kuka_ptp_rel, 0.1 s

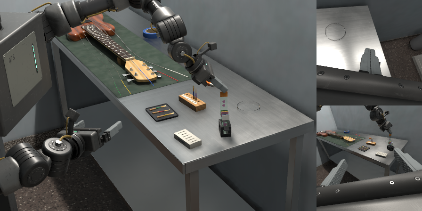R joints 31 67 -31 130 -27 22 -116, 428 -179 258, 20 97 -11, 97 -19 15, 110. L joints 109 27 -123 92 -55 -28 -14, 718 279 168, 69 17 -71, 24 -97 0, 0. Torso joints 691. Camera 900 -1366 959, -22 86 -46, 97 22 -5

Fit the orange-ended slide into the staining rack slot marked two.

R: PTP_REL {A1 -0.01, A2 0.03, A3 0.02, A4 0.10, A5 0.02, A6 -0.07, A7 0.03}
L: PTP_REL {A1 -0.80, A2 0.00, A3 -0.15, A4 -0.19, A5 0.64, A6 -0.62, A7 -0.23}
